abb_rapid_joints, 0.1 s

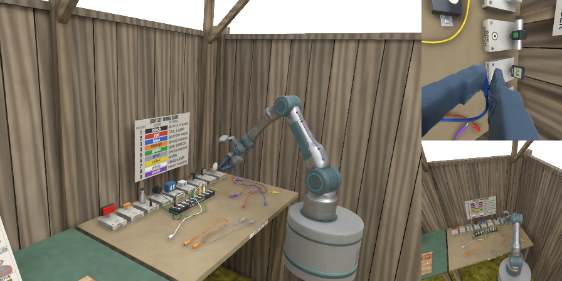R joints 26 34 103 72 19 22, 682 -227 984, 64 3 -77, 72 -39 58, 10. Torso joints 188. Base. Camera -196 1503 1619, 48 -85 -23, -87 -50 5
MoveAbsJ [25.5,34.3,103.2,71.7,18.7,21.8], vmax, fine, tool0;
g_MoveTo 9.9;
Set_torso [188.3];
Set_base [0.0,0.0,0.0];

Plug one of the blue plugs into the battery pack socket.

MoveAbsJ [22.9,30.1,105.1,48.8,15.4,37.1], vmax, fine, tool0;
g_MoveTo 5.5;
Set_base [-0.1,0.0,0.0];
